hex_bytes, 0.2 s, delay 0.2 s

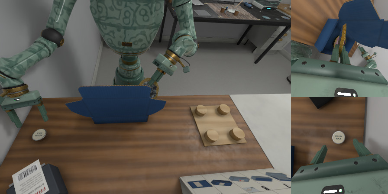R -427 522 251, 17 85 -49, -94 -1 -33, 84. L 65 419 409, -52 74 -43, -65 -67 -36, 7. Base. Camera 1395, 7 79 61, 100 -8 0

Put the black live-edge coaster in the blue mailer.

8008008008008008003D57A0968A867BE67F918F21800800800
